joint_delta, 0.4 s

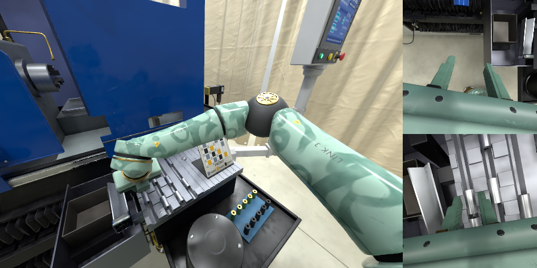R joints 124 9 -109 95 -125 77 -123, 595 28 181, 46 10 -88, 22 -98 0, 28. L joints 126 82 -59 135 152 -133 104, 410 338 378, 50 0 -87, 0 -100 0, 50. Torso joints 167. Base. Head -23 29. Camera 232 -35 543, 81 -34 -48, -39 -92 0

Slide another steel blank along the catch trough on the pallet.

R496501503500495504499472 L501500500500501499501500 B500500500
